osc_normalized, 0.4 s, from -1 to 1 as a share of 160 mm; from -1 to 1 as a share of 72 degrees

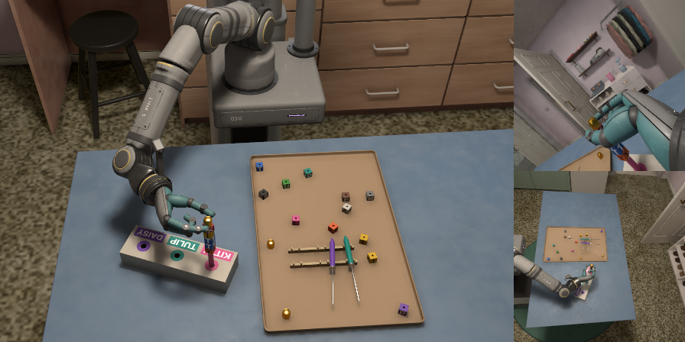R 653 -122 1013, 34 94 -3, 94 -34 0, 11, tips 13 22 104, 13 57 106, 5 36 62. Base. Camera 1356 -87 1852, -70 6 -71, 8 100 0

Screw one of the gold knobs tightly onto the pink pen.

[-0.006, 0.005, 0.000, 0.002, -0.003, -0.104, 0.72, 0.000, 0.000, 0.000, 0.000, 0.000, 0.000, 0.000, 0.000, 0.000, 0.000, 0.000, 0.000]
